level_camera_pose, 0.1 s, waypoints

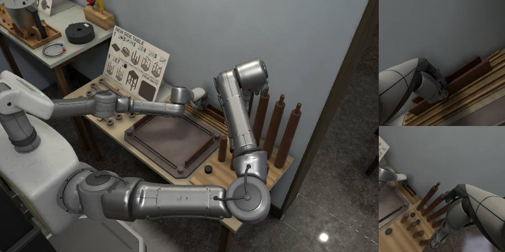R 202 766 810, 0 100 0, 43 0 90, 104, tips 9 -10 133, 25 112 135, 7 113 135, -11 113 131. L 67 1165 1201, 17 97 18, -64 25 -73, 11, tips 16 -37 134, 25 -64 135, 7 -64 135, -11 -66 131. Base. Camera 1218, 0 74 67, 100 0 0
R551692452500600500543500590104t500500500i500500500m500500500r500500500 L517791550517597518436525427011t500500500i500500500m500500500r500500500 B500500500

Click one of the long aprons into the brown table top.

R550692452500600500543500590104 L517792550516597518436525427003t501496500i500505500m500505500r500504500 B500499500
